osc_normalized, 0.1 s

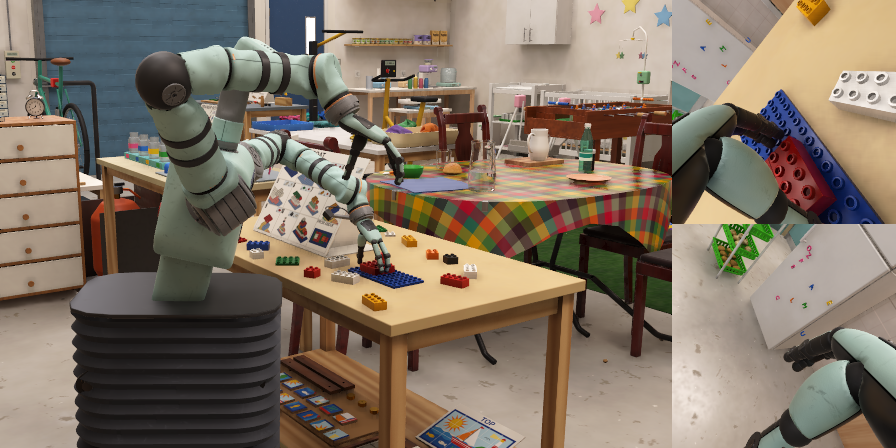R 371 -311 342, 0 0 -100, 91 -42 0, 81, tips 13 -10 103, 18 89 104, 3 90 105. L 431 253 28, 3 2 -100, -53 85 0, 81, tips 12 9 103, 17 -88 104, 3 -89 105. Base. Camera 219 -1742 563, 6 98 -21, 100 -6 0

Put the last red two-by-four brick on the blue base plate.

[0.000, 0.000, 0.000, 0.000, 0.000, 0.000, -1.00, 0.000, 0.000, 0.000, 0.000, 0.000, 0.000, 0.000, 0.000, 0.000, 0.018, -0.011, 0.065, -0.001, 0.000, 0.014, -1.00, 0.000, 0.000, 0.000, 0.000, 0.000, 0.000, 0.000, 0.000, 0.000, 0.000, 0.000, 0.000]
